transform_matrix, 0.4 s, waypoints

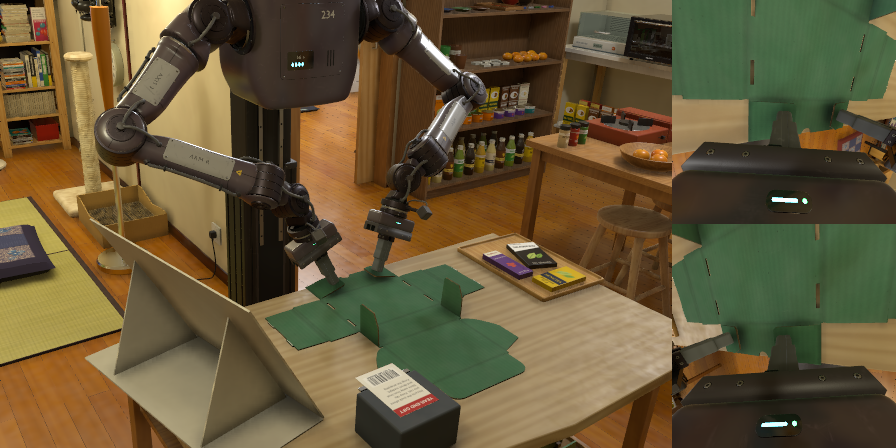R 334 -67 791, 18 42 -89, -1 -90 -43, 0. L 336 58 789, 17 -42 -89, -1 -91 42, 0. Base. Camera 1417 -823 1494, -75 53 -40, 56 83 3
right matrix: 0.983 -0.014 0.182 0.334 -0.090 -0.905 0.416 -0.067 0.159 -0.426 -0.891 0.791; gripper: 0.000
left matrix: 0.986 -0.009 0.167 0.336 0.063 -0.907 -0.417 0.058 0.155 0.422 -0.893 0.789; gripper: 0.000
base: 0.000 0.000 0.000

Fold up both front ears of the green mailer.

right matrix: 0.983 -0.014 0.182 0.333 -0.075 -0.940 0.332 -0.083 0.166 -0.340 -0.926 0.821
left matrix: 0.985 -0.010 0.171 0.336 0.049 -0.940 -0.338 0.073 0.164 0.342 -0.925 0.819
